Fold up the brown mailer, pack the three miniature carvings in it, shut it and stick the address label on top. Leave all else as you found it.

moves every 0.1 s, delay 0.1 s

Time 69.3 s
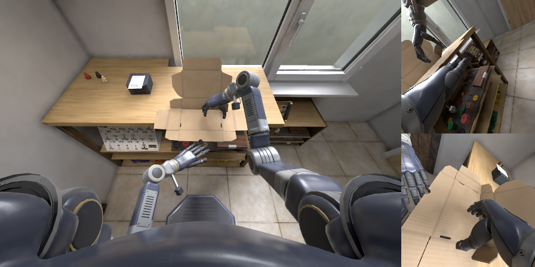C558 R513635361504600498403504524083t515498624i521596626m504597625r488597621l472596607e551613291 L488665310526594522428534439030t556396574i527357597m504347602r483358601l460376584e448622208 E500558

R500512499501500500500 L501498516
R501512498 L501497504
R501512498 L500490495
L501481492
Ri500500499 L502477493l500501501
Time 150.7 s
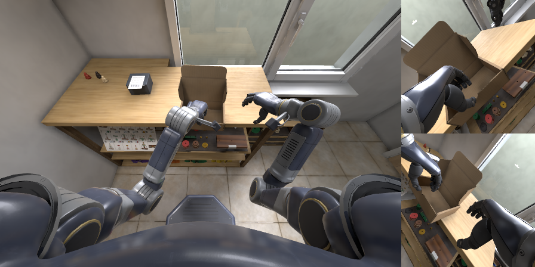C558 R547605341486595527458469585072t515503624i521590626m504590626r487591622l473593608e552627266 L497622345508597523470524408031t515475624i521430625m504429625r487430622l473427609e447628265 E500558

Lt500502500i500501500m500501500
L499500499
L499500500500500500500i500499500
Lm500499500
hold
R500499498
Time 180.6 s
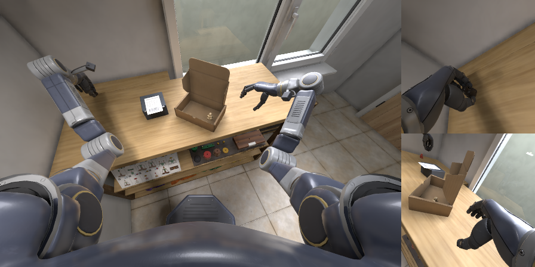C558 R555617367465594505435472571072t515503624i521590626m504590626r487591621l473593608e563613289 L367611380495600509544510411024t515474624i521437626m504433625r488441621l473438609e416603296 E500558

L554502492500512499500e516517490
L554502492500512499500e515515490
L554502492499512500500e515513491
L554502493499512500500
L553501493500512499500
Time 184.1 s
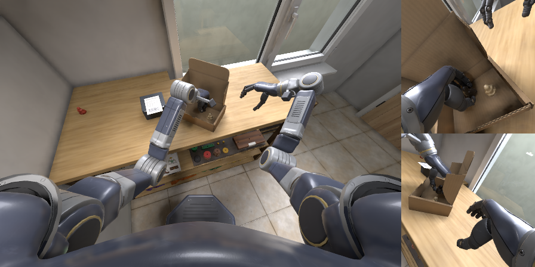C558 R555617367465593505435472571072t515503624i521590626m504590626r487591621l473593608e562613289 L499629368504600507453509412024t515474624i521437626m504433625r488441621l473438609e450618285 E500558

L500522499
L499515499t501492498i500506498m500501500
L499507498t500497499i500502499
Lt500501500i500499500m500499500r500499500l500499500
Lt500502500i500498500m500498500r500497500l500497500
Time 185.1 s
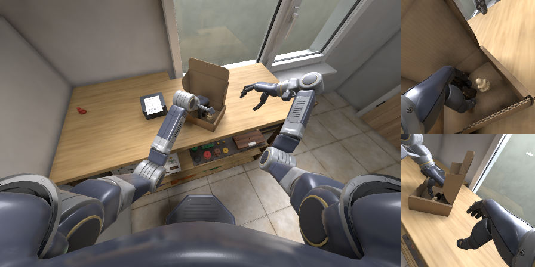C558 R555617368465593505435472571072t515503624i521590626m504590626r487591621l473593608e562613289 L499638368504600508452509412038t515480624i521428626m504426625r488432621l473428610e449621280 E500558

hold
L499496499t500501500i500499499m500499500r500497500l500498500
L499476499r500498500
L497455498t500502500i500498500m500497500r500497500l500497500
L489450492r500498500
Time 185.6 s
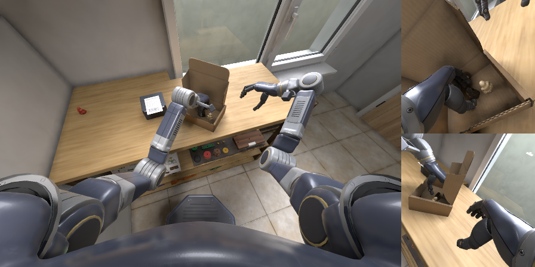C558 R555617367465593505435472571072t515503624i521590626m504590626r487591621l473593608e562613289 L499631368505600508453509412042t514482624i521425625m504425625r488424621l473422610e449620282 E500558

L477457485t501502500i500498500m500497500r500498500
L463471484500497500500i500499500
L451484487500493500500t500502500i500499500r500499500l500499500
L445493494500489499500i500499500r500499500
L443497500500487499500i500499500r500499500
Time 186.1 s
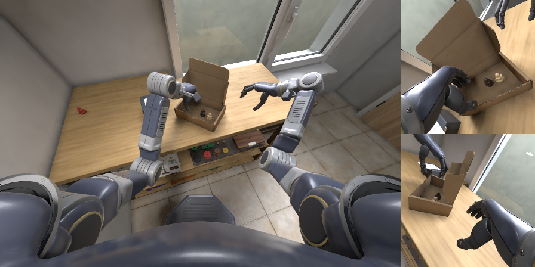C558 R555617368465593505435472571072t515503624i521590626m504590626r487591621l473593608e562613289 L481614362504599509459510409047t515484624i521422625m504422625r488422621l473420610e446619284 E500558

L443499503499486499500
L444499504499486499500t500501500i500499500m500499500r500499500l500499500
L444498503500486499500
L444498503501486499500r500499500
L444498503500486499500
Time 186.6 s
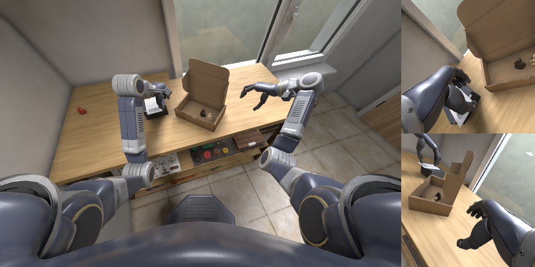C558 R555617368465593505435472571072t515503624i521590626m504590626r487591621l473593608e562613289 L450614364505599510485511402050t515485624i521421625m504421625r488421621l473419610e440621281 E500558

L444499503500486499500t500501500i500499500m500499500r500499500l500499500
L445498503500486499500
L445498503500486499500r500499500
L445498504501486499500
L445498504501486499500t500501500i500499500m500499500r500499500l500499500
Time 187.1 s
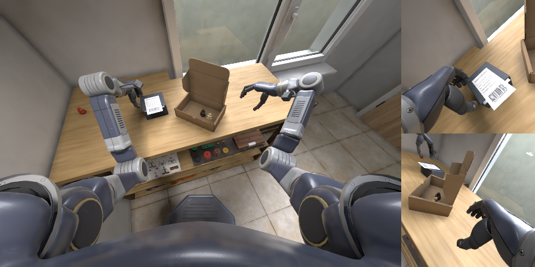C558 R555617368465593505435472571072t515503624i521590626m504590626r487591621l473593608e562613289 L420613367505599511511510401051t515486624i521420625m504420625r488420621l473418610e434619283 E500558

L445498503500486500500
L445498503500486500500r500499500
L445498503501486499500
L445498503501486499500t500501500i500499500m500499500l500499500
L445497503501486499500
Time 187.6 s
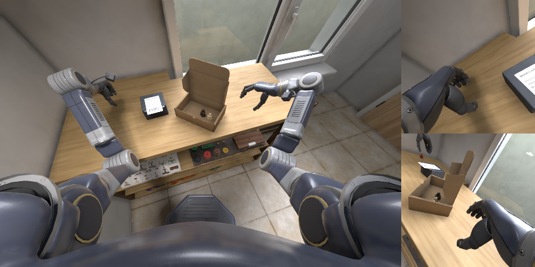C558 R555617367465593505435472571072t515503624i521590626m504590626r487591621l473593608e563613289 L389612370504599513537510408053t515487624i521420625m504419625r488418621l473417610e426615287 E500558

L445497503501486499500t500501500r500499500
L445498503500486500500
L446498503500486500500t500501500i500499500m500499500r500499500l500499500
L446497503501486499500
L446497503501486499500t500501500i500499500r500499500
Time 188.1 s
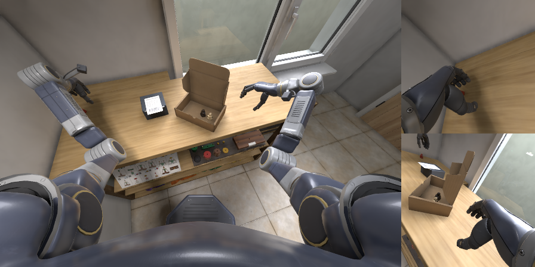C558 R555617367465593505435472571072t515503624i521590626m504590626r487591621l473593608e563613289 L359612372503599513560509421055t515488624i521418625m504418625r487418621l473415610e416605293 E500558

L446499503501485500500
L449504503501485500500
L462519502501490500500
L477532501501495501500
L490524500500498501500
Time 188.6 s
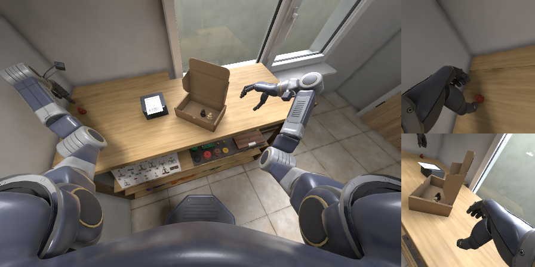C558 R555617367465593505435472571072t515503624i521590626m504590626r487591621l473593608e563613289 L334617374502599515577508436056t515489624i521418625m504418625r487417621l473415610e404593297 E500558

L499508500
hold
L502499499
hold
hold
L502499499
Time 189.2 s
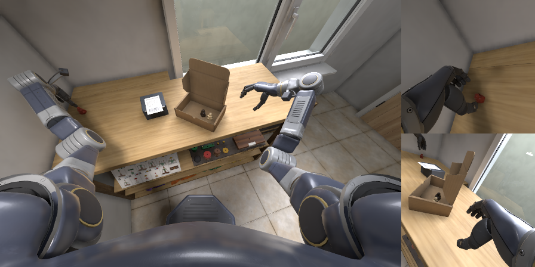C558 R555617367465594505435472571072t515503624i521590626m504590626r487591621l473593608e563613289 L332622375501599514577508437056t515489624i521418625m504418625r487417621l473415610e403593296 E500558

L503499499
hold
hold
hold
L500512499t500499500i500501500m500501500r500501500l500501500
L500526499m501500500r500502500l500502500
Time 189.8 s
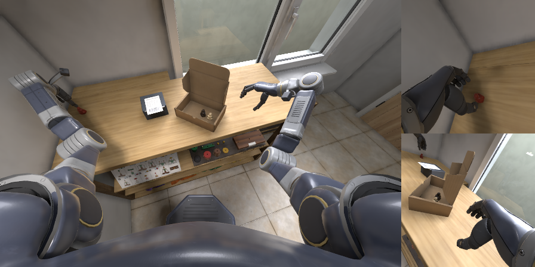C558 R555617367465594505435472571072t515503624i521590626m504590626r487591621l473593608e563613289 L332622375501599514577508437056t515489624i521418625m504418625r487417621l473415610e404594296 E500558

L500532499t501495500i499503500m500501500
L499529500t500497500m500503500r500503500
L500521499t500496500m500501500r500502500l500502500
L501511498t500499500i500502500m500503500r500502500
L501506499t500497500m500501500l500502500
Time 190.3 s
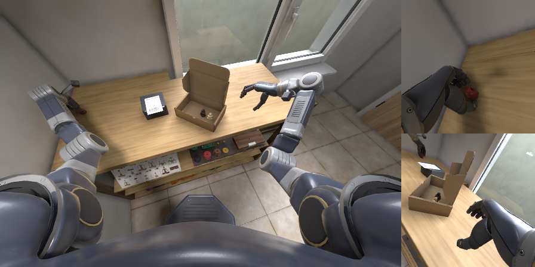C558 R555617367465594505435472571072t515503624i521590626m504590626r487591621l473593608e563613288 L332636375501599514577508437050t515485624i521421625m504420625r487420621l473417610e404597294 E500558

L500505499t501493500i500504500m500502500
L500503499t500501500i501500500
Li500499500
hold
Lt500496500i500504500m500504500r500504500l500502500
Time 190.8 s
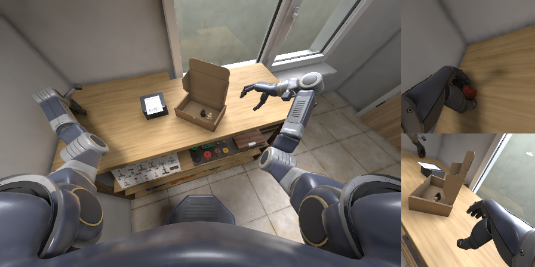C558 R555617367465594505435472571072t515503624i521590626m504590626r487591621l473593608e563613289 L332639375501599514577508437046t515483624i521422625m504422625r488421621l473419610e404597294 E500558

Lt500496500m500505500r500505500l500503500
Lt500496500i500505500r500505500
Lt500496500i500505500m500505500r500505500l500503500
Li500505500m500505500r500505500l500503500
Lt500497500i500504500r500505500
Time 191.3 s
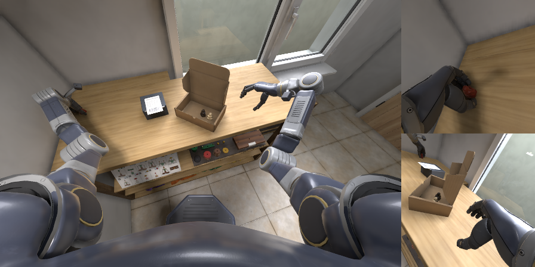C558 R555617367465594505435472571072t515503624i521590626m504590626r487591621l473593608e563613289 L332639375501599514577508437037t515479624i521427625m504427625r488426621l473422610e404597294 E500558

Lt500497500i500504500m500505500r500505500l500503500
Lt500496500i500504500m500504500r500505500l500503500
Li500504500m500505500r500505500
Lt500496500i500504500m500505500r500505500l500503500
Lt500499500i500505500m500502500r500505500l500504500
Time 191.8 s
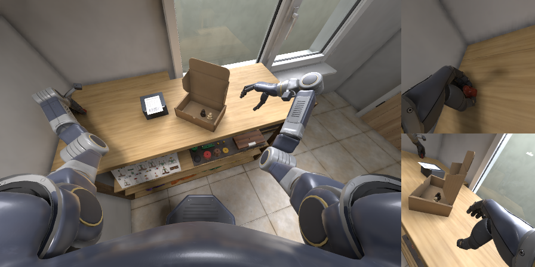C558 R555617367465594505435472571072t515503624i521590626m504590626r487591621l473593608e563613289 L332639375501599514577508437026t515475624i521434625m504434625r488434621l473427610e404597294 E500558

Lt500501500i500502500m500499500r500505500
Lt500495499m500501499l500510500
Lt500490498i500502499m500502499
Lt501486497i500505498m500504499
Lt501489497
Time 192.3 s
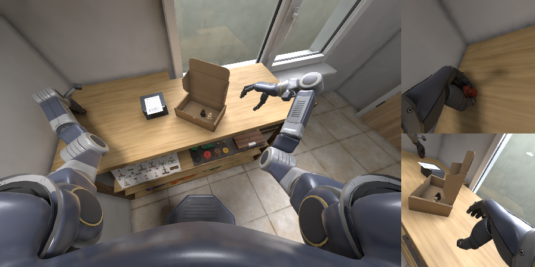C558 R555617367465594505435472571072t515503624i521590626m504590626r487591621l473593608e563613289 L332639375501599514577508437024t515474624i521436626m504435625r488441621l473437610e404597294 E500558

Lt500489497i499507498m500505499r500501500l500501500
hold
Lt500490498
L501498499
L501492499
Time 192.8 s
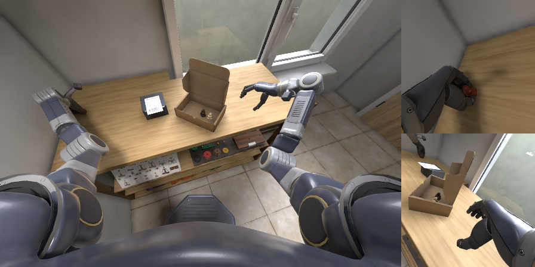C558 R555617367465594505435472571072t515503624i521590626m504590626r487591621l473593608e563613289 L332639375501599514577509437022t516472624i521436625m504436625r488442621l473439610e404597294 E500558

L501482499
L501466499
L502453499
L509449498
L517454498500502500500
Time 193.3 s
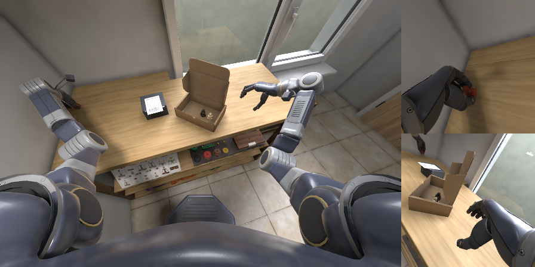C558 R555617367465594505435472571072t515503624i521590626m504590626r487591621l473593608e563613288 L332626375501599515577509437022t516473624i521436625m504436625r488442621l473439610e404595295 E500558

L530469497500508500500
L542483497500514499500
L549494497500517499500
L551499496500517500500
L553502496499516500500
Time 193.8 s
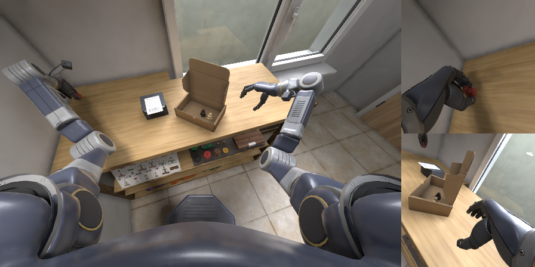C558 R555617367465594505435472571072t515503624i521590626m504590626r487591621l473593608e563613289 L350611374503599515565509425022t516473624i520436625m504436625r488442621l473439610e410600296 E500558

L553502496499516499500
L553502496500516499500
L553503496500516499500
L553503497500516499500
L553502497500516499500
